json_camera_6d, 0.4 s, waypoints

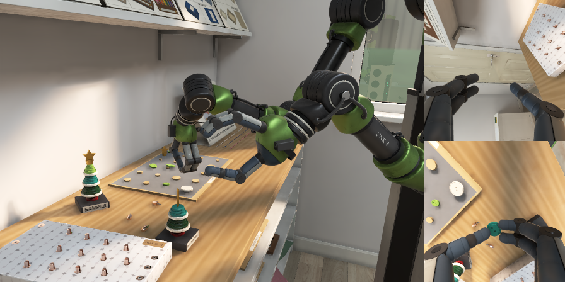R -80 82 984, -4 96 26, 56 24 -80, 12, tips 0 -15 129, 12 15 131, -12 14 130. L -1 16 595, -96 16 -22, 9 95 30, 53, tips 0 35 145, 12 -35 146, -12 -35 146. Base. Camera 1265, 4 -96 -26
{"right": {"position": [-0.080, 0.082, 0.984], "rotation": [0.831, -0.116, 0.544, 0.555, 0.241, -0.796], "gripper": 0.012, "thumb": [0.000, -0.015, 0.129], "index": [0.012, 0.015, 0.131], "middle": [-0.012, 0.014, 0.130]}, "left": {"position": [-0.001, 0.016, 0.595], "rotation": [-0.261, -0.263, 0.929, 0.091, 0.951, 0.295], "gripper": 0.053, "thumb": [0.000, 0.035, 0.145], "index": [0.012, -0.035, 0.146], "middle": [-0.012, -0.035, 0.146]}, "base": [0.000, 0.000, 0.000]}

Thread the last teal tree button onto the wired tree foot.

{"right": {"position": [-0.096, 0.099, 0.820], "rotation": [0.861, -0.103, 0.499, 0.508, 0.244, -0.826], "gripper": 0.000, "thumb": [0.000, -0.010, 0.126], "index": [0.012, 0.011, 0.129], "middle": [-0.012, 0.012, 0.129]}, "left": {"position": [-0.001, 0.017, 0.595], "rotation": [-0.260, -0.263, 0.929, 0.090, 0.951, 0.295], "gripper": 0.053, "thumb": [0.000, 0.036, 0.145], "index": [0.012, -0.034, 0.146], "middle": [-0.012, -0.034, 0.146]}, "base": [0.000, 0.000, 0.000]}
